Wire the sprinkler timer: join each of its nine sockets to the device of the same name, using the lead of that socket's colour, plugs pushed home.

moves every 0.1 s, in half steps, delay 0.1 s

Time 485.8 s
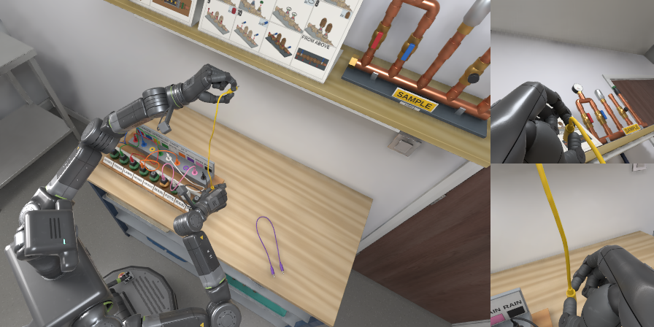C555 R493737382489568572592478534002t517533607i519557609m506543574r490540566l478539560e506746276 L506625393598518505482598499001t518466606i519445608m507455562r490457556l478458551e398693402

Rt501512494i502489493 B497500504
Rm500500497r500500497l501500497 B489501516
Rt501512494i503487493m500500497r500500497l500500498 B477503533
Rm500500497l500500498 B466504549
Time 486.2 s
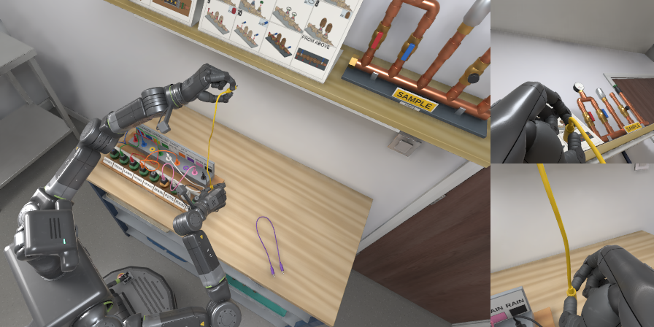C555 R491737383487568572591479536001t518534606i519557608m506543571r490540563l479540557e505746277 L504625395598518507482598499001t518466606i519445608m507455562r490457556l478458551e395693401

Rm500500497r500500497l500500498 B458504560
B454504567
Rm500500497r500501497l500501498 B454504566
B458504560
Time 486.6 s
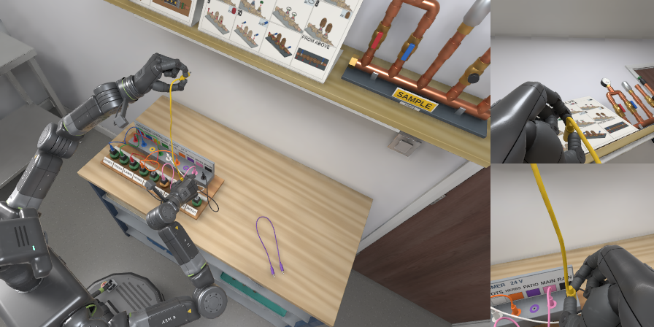C555 R459736390476568569583478551001t518534607i518556608m506543567r490540560l479540554e493746288 L469624403596517524483599496001t518466606i519445608m507455562r490457556l478458551e362693392

Rm500500497r500501498l500501498 B465503551
B475502537
Rm500501498r500501498l500501498 B487501519
hold
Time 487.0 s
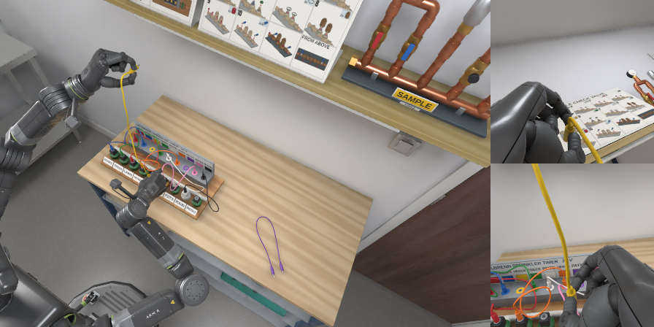C555 R431736391466568565575478563001t518534607i518556608m506543564r490541558l478541552e480746296 L439624405591517538484599493001t518466606i519445608m507455562r490457556l478458551e336693378

hold
Rm500501499r499502499
hold
hold
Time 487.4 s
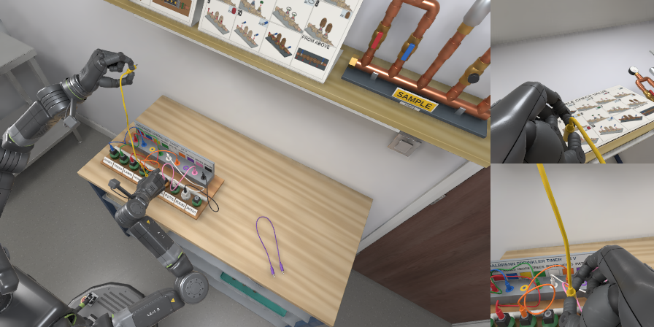C555 R431737392465568564574479564002t518534607i518556608m506545563r490542556l478542551e480746296 L440625407590518539484598493001t518466606i519445608m507455562r490457556l478458551e335693377

hold
R497498499
hold
hold
